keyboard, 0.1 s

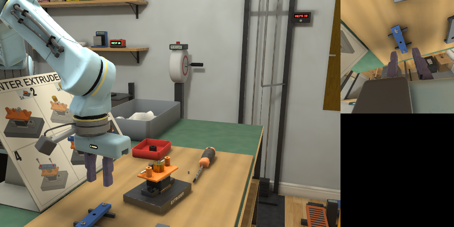R -148 260 576, 0 100 0, 87 0 -49, 30. Base. Camera 361, 0 23 97, 100 0 0

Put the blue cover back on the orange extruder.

> a3 f9 s2 q2
